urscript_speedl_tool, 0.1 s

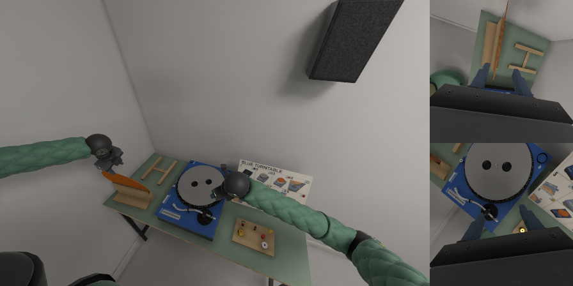R 26 608 382, -24 88 41, 86 0 51, 75. L -505 565 495, -19 95 25, 27 -20 94, 50. Base. Head 9 39. Camera 924, 0 63 78, 100 0 0

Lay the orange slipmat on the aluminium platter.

speedl(in_tool([0.000, 0.000, 0.000, 0.00, 0.00, 0.00]), a=5) # right
rq_move(81) # right
speedl(in_tool([0.035, -0.018, 0.012, 0.05, 0.03, -0.06]), a=5) # left
rq_move(140) # left
set_base([0.000, 0.000, 0.00])
set_head([0.00, 0.00])
